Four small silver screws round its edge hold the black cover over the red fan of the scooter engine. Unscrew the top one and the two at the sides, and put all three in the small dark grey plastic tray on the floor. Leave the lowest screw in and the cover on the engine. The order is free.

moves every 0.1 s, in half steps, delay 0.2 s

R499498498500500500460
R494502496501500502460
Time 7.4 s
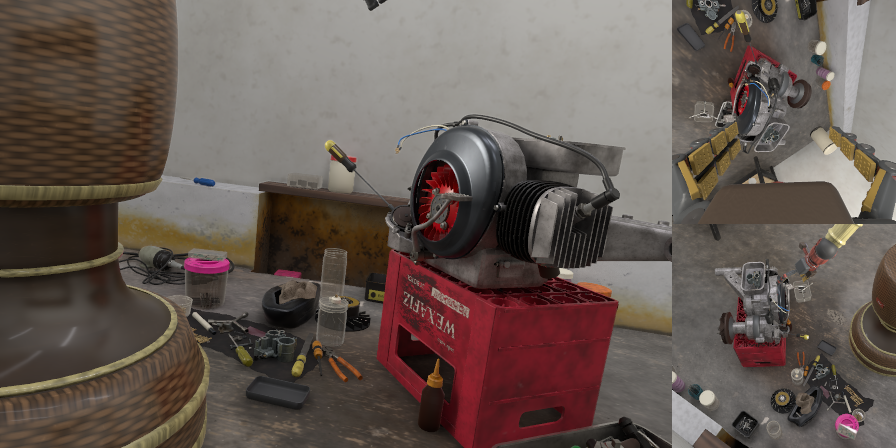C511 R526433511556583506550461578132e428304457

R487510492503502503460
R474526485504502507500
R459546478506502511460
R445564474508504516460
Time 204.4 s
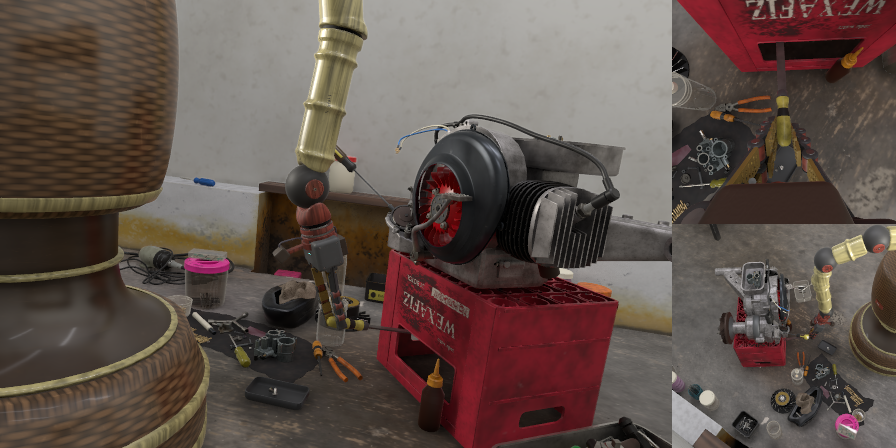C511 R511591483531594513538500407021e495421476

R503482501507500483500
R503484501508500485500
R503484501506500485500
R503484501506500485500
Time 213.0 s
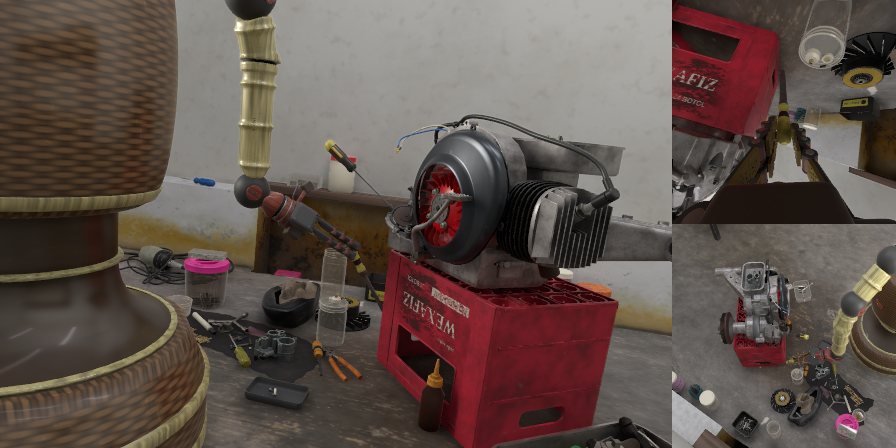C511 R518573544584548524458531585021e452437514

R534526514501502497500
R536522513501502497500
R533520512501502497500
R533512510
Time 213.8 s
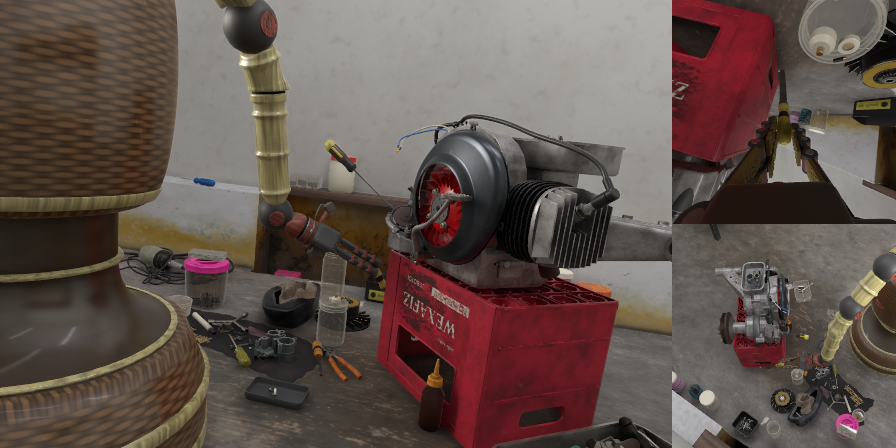C511 R533583549586545522461531587021e455452508

R530502507
R530500507
R529502505
R529500505
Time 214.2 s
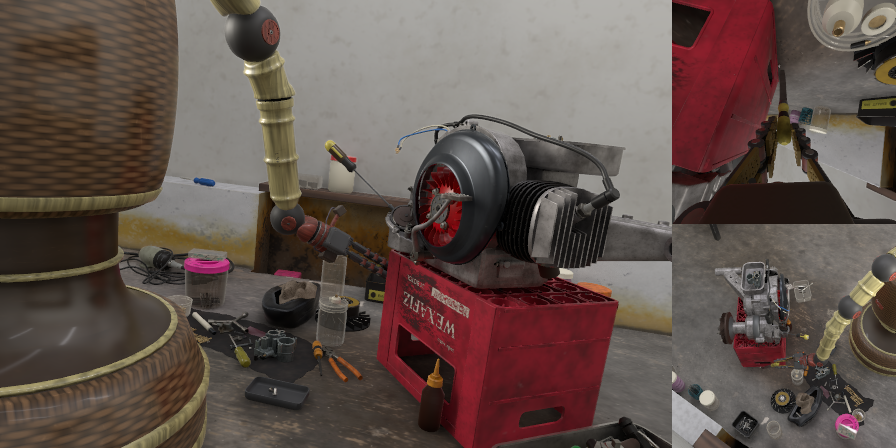C511 R540584551587544523461531587021e456456505

R526498502502500499500
R523496499
R518498498
R513496500
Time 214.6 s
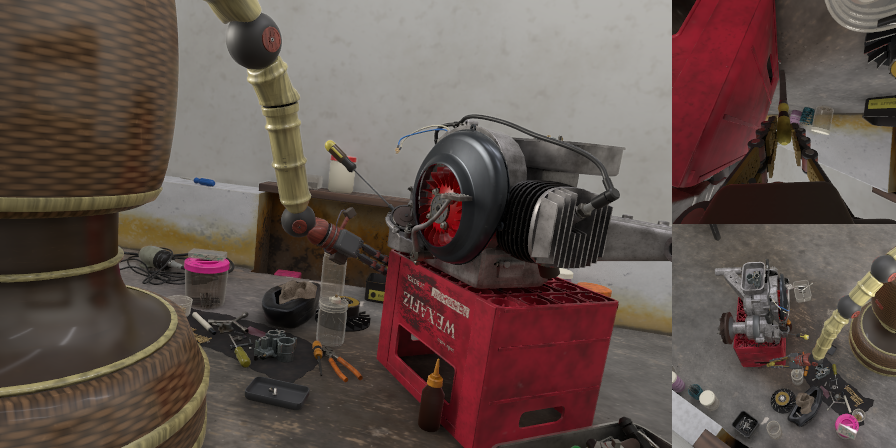C511 R546585552587544523461531587021e458460502

R506494500
hold
R501496497
hold
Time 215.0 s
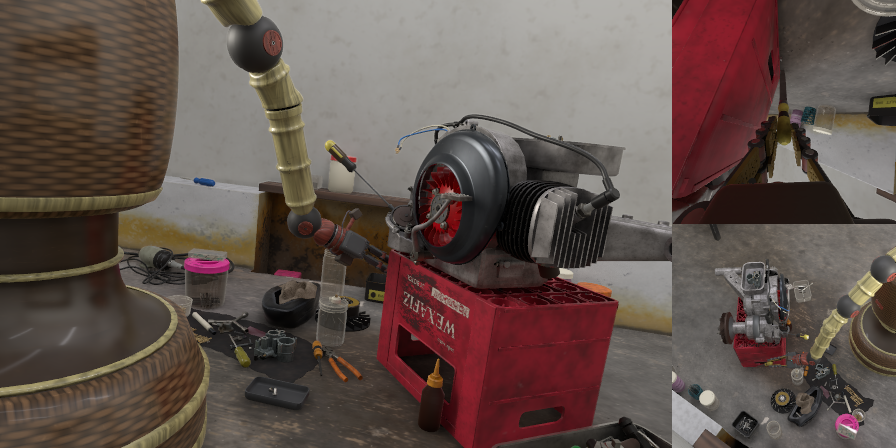C511 R549585552587544523461531587021e458461501

hold
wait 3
R497494499
hold
hold
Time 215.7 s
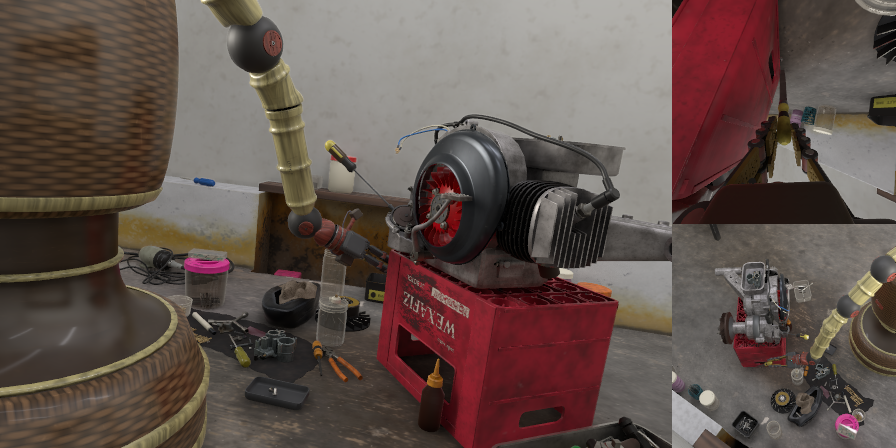C511 R549585552587544523461531587021e458461501

hold
R501498497
R503502495500498500500
R502504493498498501500
R501504491499498503500
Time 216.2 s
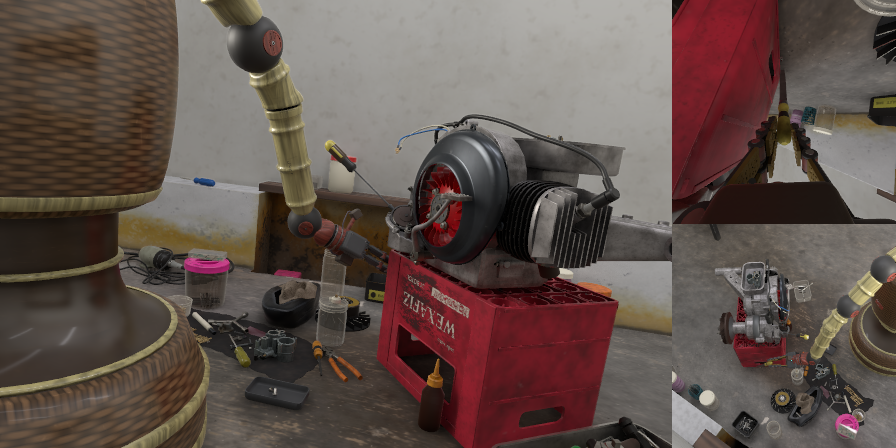C511 R549586552587544524461531587021e458461500

R502506493
R503506495501498502500
R501506496
R502502499500498500500
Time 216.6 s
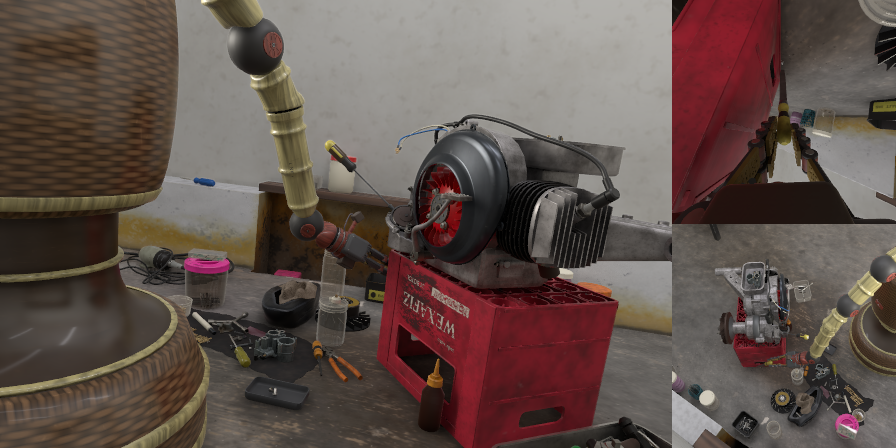C511 R550588551586545525459531586021e459463499

R500504500
R500504500
hold
hold
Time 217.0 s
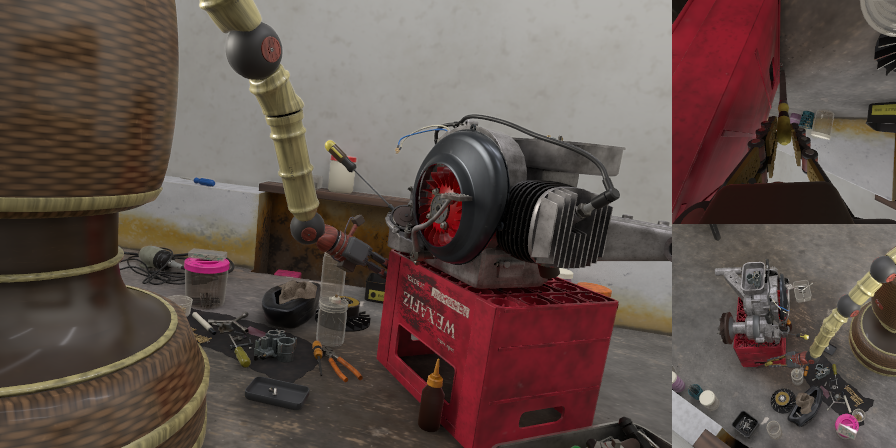C511 R550590551585545525458531586021e458465498

hold
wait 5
R492494496499500503500
R487494494
R483494493
